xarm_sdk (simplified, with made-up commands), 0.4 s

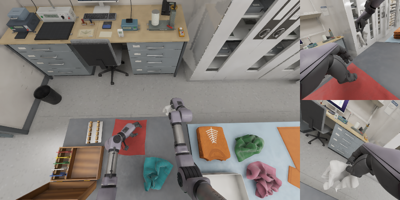R 552 -186 932, 18 10 -98, 98 -1 18, 0, tips 15 42 123, 21 55 125, 5 53 125, -12 43 56, -28 40 51. L 374 82 890, 8 -47 -88, -86 42 -30, 43, tips 15 -18 124, 23 -76 125, 5 -76 125, -11 -40 66, -27 -37 59. Base. Camera 220 -2 1777, 41 -1 -91, -3 -100 0
right.set_servo_cartesian([551.6, -185.8, 932.2, 169.8, -6.0, 90.6])
right.set_gripper_position(0)
right.move_thumb(14.7, 42.0, 122.9)
right.move_index(21.2, 55.4, 125.0)
right.move_middle(5.0, 53.2, 124.6)
right.move_ring(-11.8, 42.9, 55.9)
right.move_little(-27.7, 40.2, 51.0)
left.set_servo_cartesian([373.8, 82.2, 889.7, -161.1, -21.5, -123.1])
left.set_gripper_position(380)
left.move_thumb(14.7, -18.1, 124.3)
left.move_index(23.1, -76.2, 124.9)
left.move_middle(5.0, -76.1, 125.2)
left.move_ring(-11.3, -39.9, 65.6)
left.move_little(-27.0, -37.3, 59.1)
base.move(0.0, 0.0, 0.0)

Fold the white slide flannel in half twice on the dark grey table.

right.set_servo_cartesian([552.5, -186.5, 887.4, 169.6, -5.9, 90.6])
right.move_thumb(17.8, 63.5, 113.1)
right.move_index(20.3, 44.3, 120.7)
right.move_middle(5.0, 43.2, 119.3)
right.move_ring(-11.5, 42.3, 56.5)
right.move_little(-27.5, 40.1, 51.2)
left.set_servo_cartesian([373.7, 82.2, 889.7, -161.1, -21.7, -123.1])
left.set_gripper_position(381)
left.move_thumb(14.8, -18.2, 124.3)
left.move_index(23.6, -76.2, 124.9)
left.move_middle(5.0, -76.1, 125.1)
left.move_ring(-11.6, -39.5, 65.2)
left.move_little(-27.3, -37.3, 59.2)
base.move(0.0, -0.1, 0.0)
